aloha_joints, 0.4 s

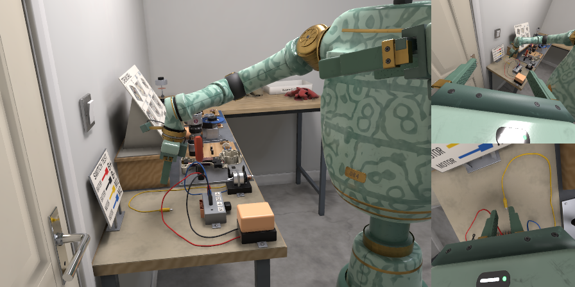R joints 41 60 -47 100 83 -96 -92, 475 -399 112, 25 -10 -96, -46 -89 -3, 24. L joints 47 62 -16 104 -71 82 -77, 444 245 473, 21 -95 -22, -97 -18 -13, 110. Torso joints 434. Base. Camera 801 548 533, -44 -84 -31, -88 48 -5
[0.828, 1.087, -0.275, 1.809, -1.236, 1.436, -1.344, 1.00, 0.713, 1.054, -0.817, 1.753, 1.444, -1.671, -1.600, 0.22, 0.434, 0.000, 0.000, 0.000]

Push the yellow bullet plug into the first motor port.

[0.827, 1.087, -0.274, 1.808, -1.234, 1.437, -1.346, 1.00, 0.816, 0.846, -0.859, 1.281, 1.651, -1.784, -1.822, 0.22, 0.434, 0.000, 0.000, 0.000]
